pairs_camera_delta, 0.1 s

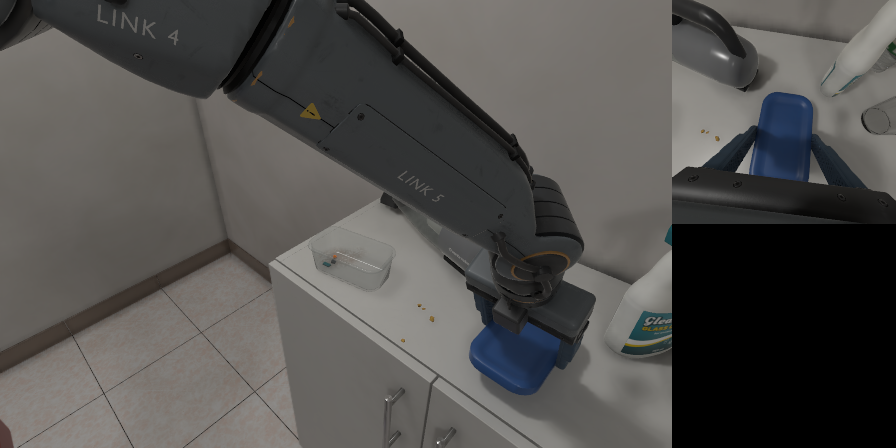R 268 159 568, 34 57 75, 69 38 -61, 97. Camera 519, -4 -83 -56

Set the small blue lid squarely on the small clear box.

position x=-27 y=-9 z=-8 rotation rx=+1.2 ry=+6.8 rz=+5.6 grip=-8
